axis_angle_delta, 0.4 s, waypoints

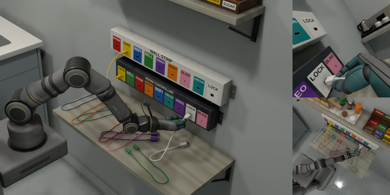R 556 -359 137, 99 0 -14, 0 -100 0, 4, tips 13 27 104, 13 50 106, 5 37 63. Base. Camera -531 -1205 1139, 60 58 -55, 71 -70 3

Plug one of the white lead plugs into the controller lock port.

position: 0.4 -0.1 0.0; rotation: -0.37 0.92 -0.10 0.1; gripper: 0.0; thumb: 0.0 0.6 0.0; index: 0.0 -0.1 -0.1; middle: 0.0 -0.1 0.0
base: 0.0 0.1 0.0
